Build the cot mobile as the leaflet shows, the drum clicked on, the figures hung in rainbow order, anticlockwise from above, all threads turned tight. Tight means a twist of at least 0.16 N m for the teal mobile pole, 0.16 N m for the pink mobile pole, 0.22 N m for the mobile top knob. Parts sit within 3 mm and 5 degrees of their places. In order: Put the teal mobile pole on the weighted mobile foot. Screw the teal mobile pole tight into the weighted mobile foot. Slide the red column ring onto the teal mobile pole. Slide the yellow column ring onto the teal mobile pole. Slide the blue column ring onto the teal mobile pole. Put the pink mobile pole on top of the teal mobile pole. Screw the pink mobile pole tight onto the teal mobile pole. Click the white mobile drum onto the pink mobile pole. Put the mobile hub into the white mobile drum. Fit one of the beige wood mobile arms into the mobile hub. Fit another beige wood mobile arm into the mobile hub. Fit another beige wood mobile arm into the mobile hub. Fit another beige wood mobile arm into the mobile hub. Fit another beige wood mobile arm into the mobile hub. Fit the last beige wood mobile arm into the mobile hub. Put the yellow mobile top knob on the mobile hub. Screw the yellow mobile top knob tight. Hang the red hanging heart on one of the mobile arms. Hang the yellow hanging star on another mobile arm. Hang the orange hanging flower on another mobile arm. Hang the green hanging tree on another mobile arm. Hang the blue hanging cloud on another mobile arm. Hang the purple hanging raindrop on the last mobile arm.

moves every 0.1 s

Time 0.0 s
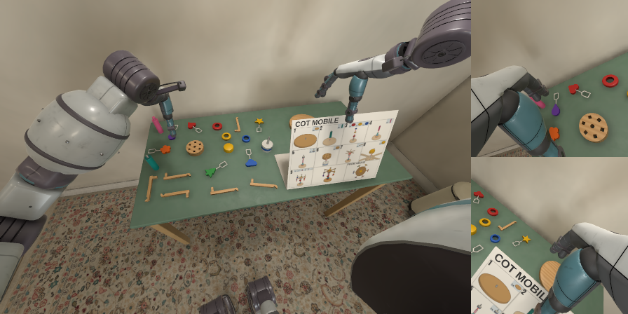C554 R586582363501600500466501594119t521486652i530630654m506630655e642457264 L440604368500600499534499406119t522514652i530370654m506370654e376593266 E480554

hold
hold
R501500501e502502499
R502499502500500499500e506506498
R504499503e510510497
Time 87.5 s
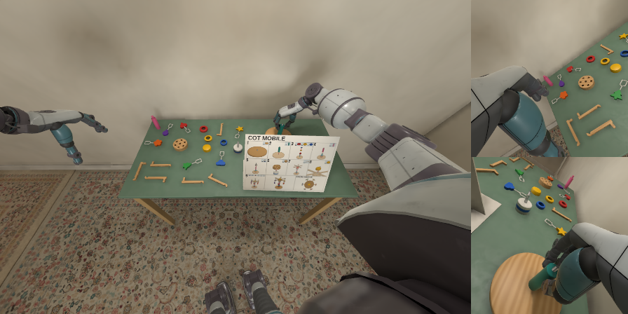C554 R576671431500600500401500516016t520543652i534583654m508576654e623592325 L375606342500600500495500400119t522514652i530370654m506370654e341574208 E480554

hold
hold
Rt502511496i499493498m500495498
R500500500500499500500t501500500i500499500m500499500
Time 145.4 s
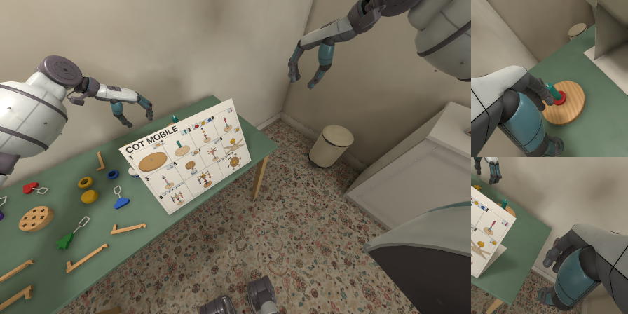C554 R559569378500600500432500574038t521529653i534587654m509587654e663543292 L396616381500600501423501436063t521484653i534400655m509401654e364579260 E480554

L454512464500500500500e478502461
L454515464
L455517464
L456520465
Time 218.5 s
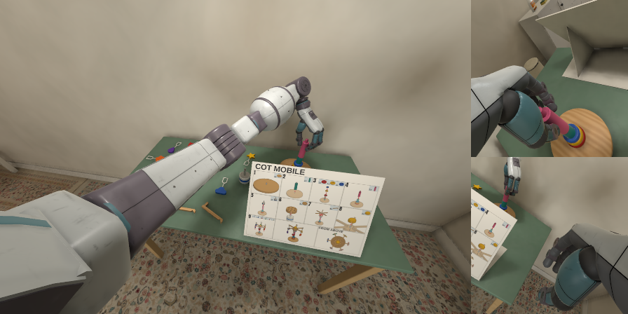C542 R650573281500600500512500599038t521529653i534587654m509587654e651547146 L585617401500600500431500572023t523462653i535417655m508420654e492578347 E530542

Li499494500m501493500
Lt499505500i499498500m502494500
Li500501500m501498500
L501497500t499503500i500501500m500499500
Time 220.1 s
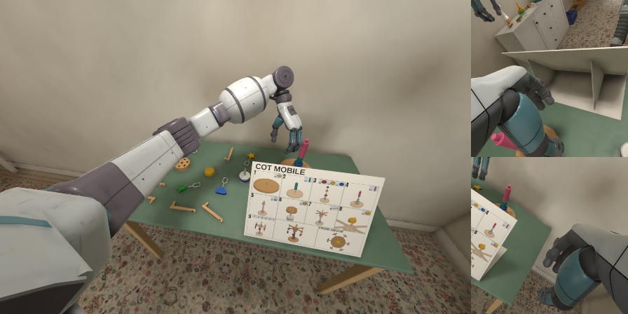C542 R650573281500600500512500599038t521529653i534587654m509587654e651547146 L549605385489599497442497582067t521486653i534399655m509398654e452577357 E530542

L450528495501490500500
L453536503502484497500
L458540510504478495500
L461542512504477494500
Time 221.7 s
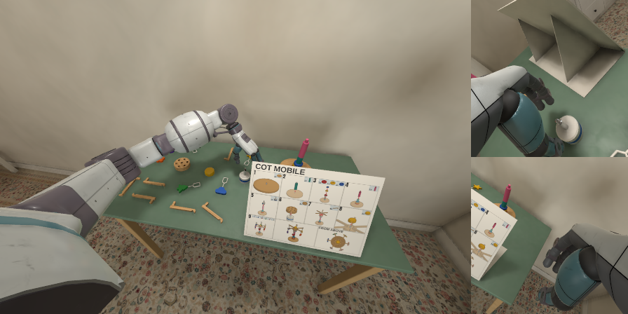C542 R650573281500600500512500599038t521529653i534587654m509587654e651547146 L515637386500600500413500550067t521486653i534399655m509398654e404594340 E530542

L496535496
L499534499
L500529500
L501523500
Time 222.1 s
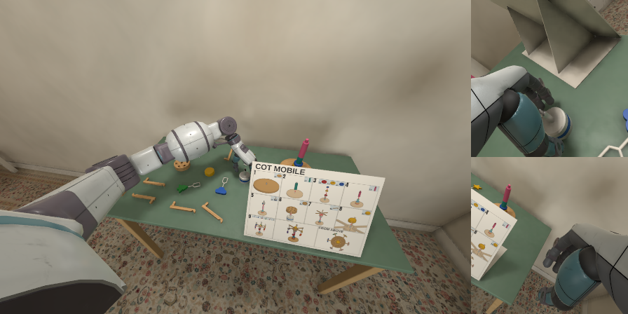C542 R650573281500600500512500599038t521529653i534587654m509587654e651547146 L514650385500600500413500550067t521486653i534399655m509398654e403599337 E530542

L500515500
L500509500
hold
hold
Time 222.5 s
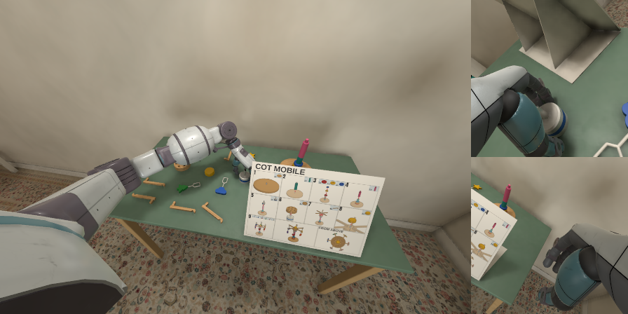C542 R650573281500600500512500599038t521529653i534587654m509587654e651547146 L514655385500600500413500550067t521486653i534399655m509398654e404601336 E530542

hold
L500500500t500496500i500502500m500502500
L500501500t500493500i500505500m500505500e500497502
Lt500490500i500509500m500508500
Lt500490500i500510500m500510500
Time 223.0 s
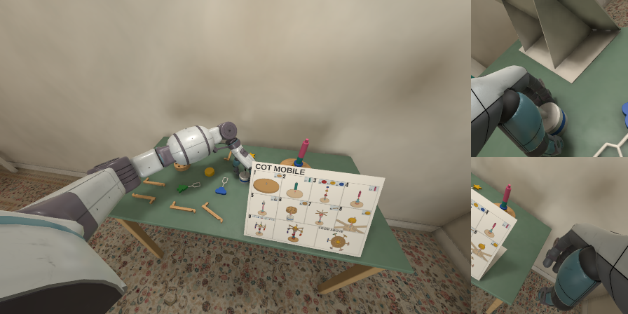C542 R650573281500600500512500599038t521529653i534587654m509587654e651547146 L514656385500600500413500550056t521480653i534403655m509403654e404600336 E530542

Lt500498500i500501500m500501500
Lt501489498i499504499m500503499
Lt502475494i498511497m500509496
Lt503467491i498517496m499515495
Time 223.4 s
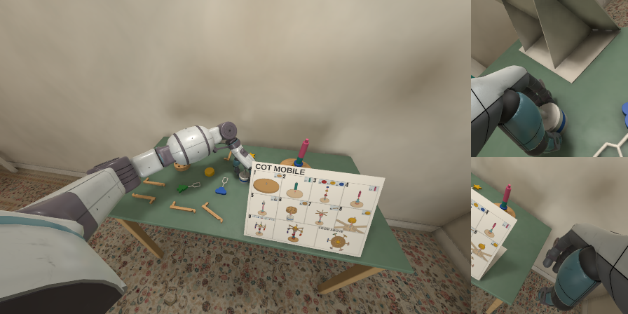C542 R650573281500600500512500599038t521529653i534587654m509587654e651547146 L514656385500600500413500550048t521474652i534406654m509407654e404600336 E530542

hold
L500499500t503466490i498521496m499518495
L500495500
L501490500
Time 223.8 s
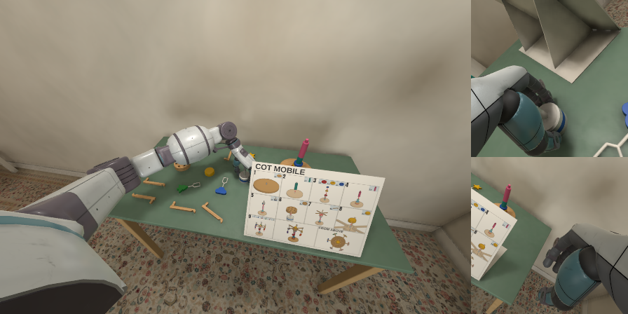C542 R650573281500600500512500599038t521529653i534587654m509587654e651547146 L514655385500600500413500550046t521474653i534407654m508408653e404600336 E530542

L503477501i498520496
L508466503t503466490i498519496m500516496
L518458507t503467491i498518496m500515496
L529458510499500500500t503469492
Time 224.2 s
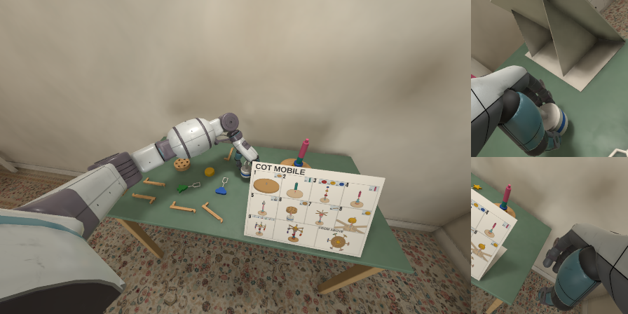C542 R650573281500600500512500599038t521529653i534587654m509587654e652547146 L517643387500600500413500550046t521474653i534407654m508408654e406597339 E530542

L537459513499500499500t502470492i498517497m500514496
L540460515499500499500t502471493i499516497m500513496
L540460515499500499500t502472493e541484520
L539458516t502473493
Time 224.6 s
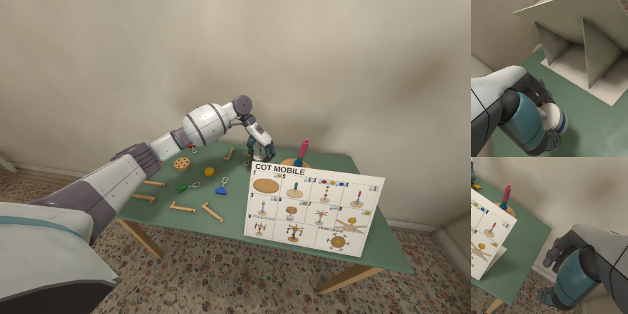C542 R650573281500600499512501599038t521529653i534587654m509587654e651547146 L532627392501600499413502550046t521474653i534407654m509408654e422592347 E530542

L539458516500500499500m500512497
L540459516499500498500t502473494i498515497
L541461516t502473493
L542462516
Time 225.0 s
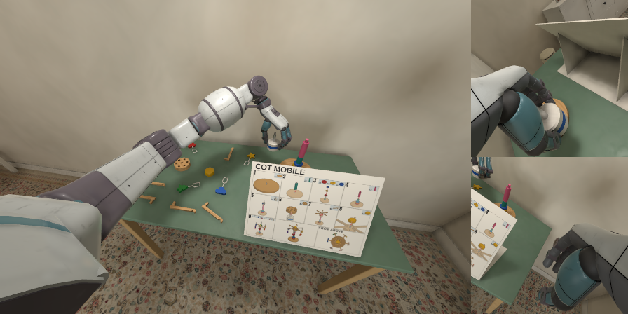C542 R650573281500600499512501599038t521529653i534587654m509587654e651548146 L549610399503600497413504550046t521474653i534407654m509408654e440584354 E530542

L545465515
L547469515t503471493i498516497m500514496
L551475514t503470492i498517497
L553481513502500500500
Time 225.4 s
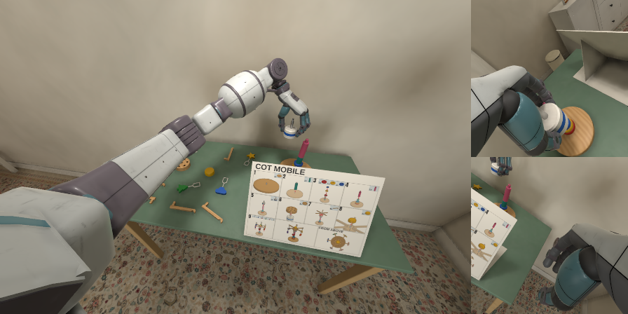C542 R650573281500600499512501599038t521529653i534587654m509587654e651548146 L568598405503600497413504550046t521474653i534407654m509408654e463573357 E530542

L554490511502500501500e559468497
L551497509503500502500
L540501506503500502500
L526503503
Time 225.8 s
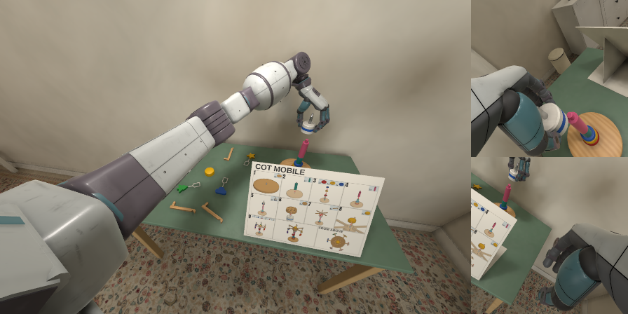C542 R650573281500600499512501599038t521529653i534587654m509587654e651548146 L587595409500600499414501550046t521474653i534407655m509408654e486562354 E530542

L511502502t503471493i498516497
hold
hold
hold
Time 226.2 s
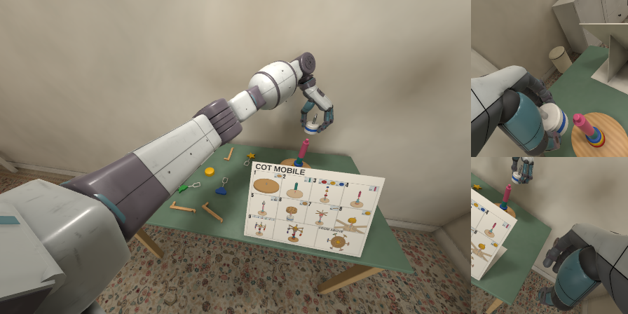C542 R650573281500600500512500599038t521529653i534587654m509587654e652547146 L590596409500600500414500550046t521474653i534407655m509408654e489560353 E530542

Lt503472493m499513496
hold
hold
L500500500
hold
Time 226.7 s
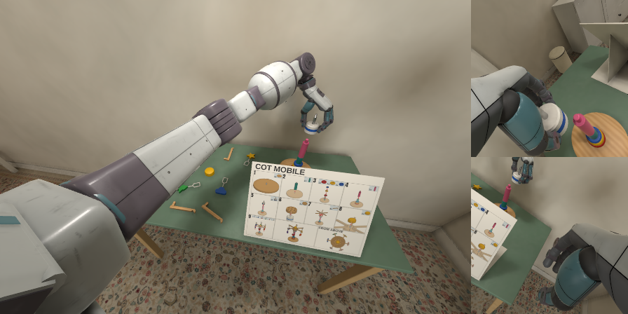C542 R650573281500600500512500599038t521529653i534587654m509587654e651547146 L590596409501600500414500550046t521475653i534407655m508408654e489560353 E530542

L501500500
hold
hold
hold
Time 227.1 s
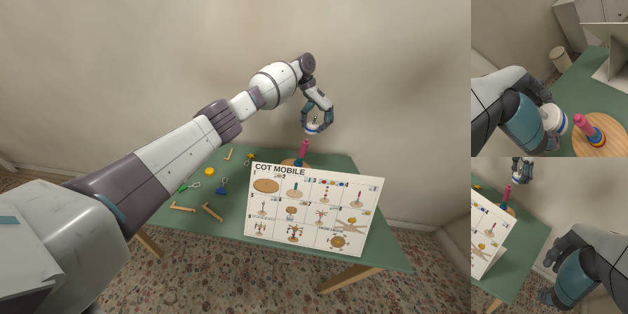C542 R650573281500600500512500599038t521529653i534587654m509587654e651547146 L591596409501600500414500550046t521475653i534407655m508408654e489560353 E530542

L496501493
L491503485
L487506479
L487507479
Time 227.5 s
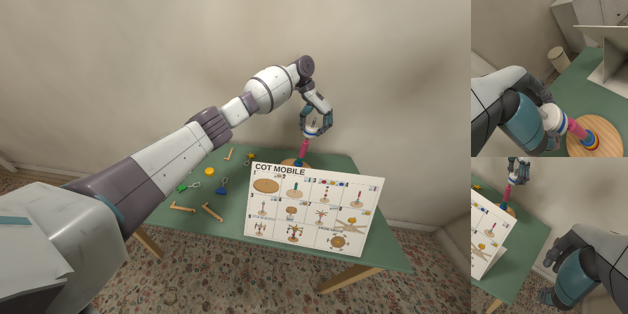C542 R650573281500600500512500599038t521529653i534587654m509587654e651547146 L587598403500600501414500550046t521475653i534407655m508408654e482566354 E530542

L491508485
L496509493
L500507498
L500508500499500501500
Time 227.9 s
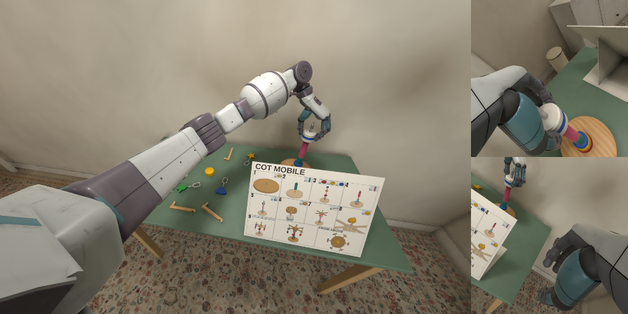C542 R650573281500600500512500599038t521529653i534587654m509587654e651547146 L585601400500600500414500550046t521475653i534407655m508408654e477572354 E530542

L500505500
L500503500
hold
L500500500
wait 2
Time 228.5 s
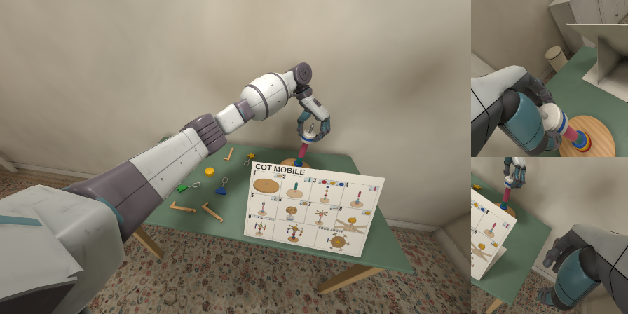C542 R650573281500600500512500599038t521529653i534587654m509587654e651547146 L585602400500600500413500550046t521475653i534407655m508408654e477572354 E530542

L500501500t503466491i498519496m500515496
L500503500t503465490m500516496
L500505500
L500505500
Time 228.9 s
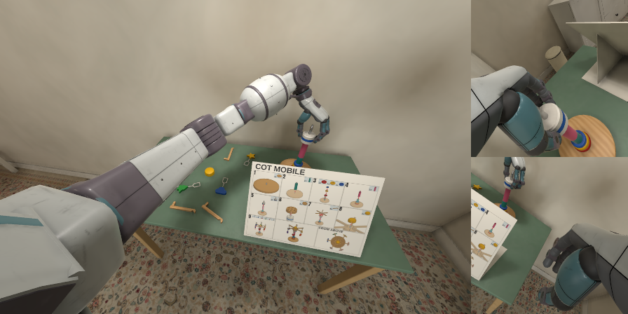C542 R650573281500600500512500599038t521529653i534587654m509587654e651547146 L585604400500600500413500550046t521474653i534407655m509408654e477573354 E530542

L500505500m500516495
L500505500
L500506500
L500507500
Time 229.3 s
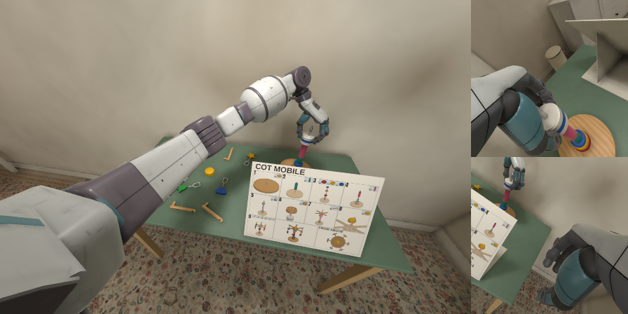C542 R650573281500600500512500599038t521529653i534587654m509587654e651547146 L586605400500600500413500550046t521474653i535407655m509408654e477573354 E530542

L500509500
L500511500500500500500e496503500
L500511500
hold
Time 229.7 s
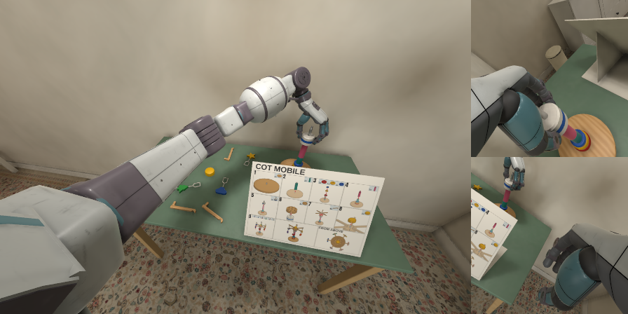C542 R650573282500600500512500599038t521529653i534587654m509587654e652548146 L586606401500600500413500550046t521474653i534408655m509408654e477573355 E530542

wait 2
L500508501
L500505501
L501502500
L501500500
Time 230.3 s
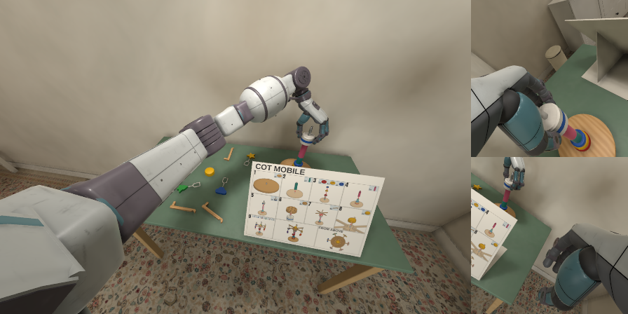C542 R650573281500600500512500599038t521529653i534587654m509587654e651547146 L585605400500600500413500550046t521474653i534408655m509408654e477573354 E530542

L500500500
hold
hold
L500498500
L500496500
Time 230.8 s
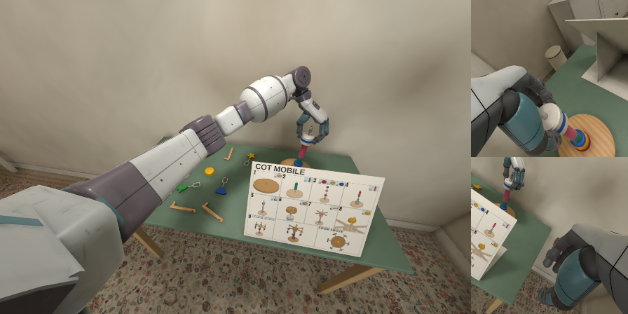C542 R650573281500600500512500599038t521529653i534587654m509587654e651547146 L585605400500600500413500550046t521474653i535408655m509408654e477573354 E530542

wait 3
L500497500t502473493i498514497m499513496
L500498500t501491498i499505499m500504499
Lt500501500i500499500m500499500
hold
